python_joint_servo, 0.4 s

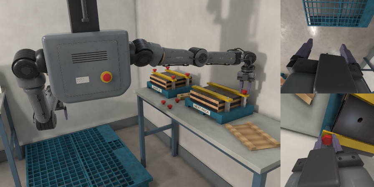R joints 28 72 62 14 35 -88 114, 92 -926 1016, 0 0 -100, 78 62 0, 32. L joints 17 -1 -5 86 3 -102 2, 524 213 848, 0 0 -100, 0 -100 0, 94. Torso joints 483. Base. Camera -973 68 1501, 90 -27 -34, -30 -95 -5
right.servo_j([0.480, 1.263, 1.085, 0.248, 0.614, -1.544, 1.998])
right.gripper.move(0.032)
left.servo_j([0.288, -0.013, -0.082, 1.499, 0.052, -1.787, 0.031])
left.gripper.move(0.094)
torso.move(0.483)
base.move(0.000, 0.000, 0.000)

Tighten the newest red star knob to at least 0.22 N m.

right.servo_j([0.500, 1.270, 1.076, 0.228, 0.628, -1.528, 2.553])
right.gripper.move(0.023)
left.servo_j([0.288, -0.012, -0.081, 1.498, 0.052, -1.787, 0.030])
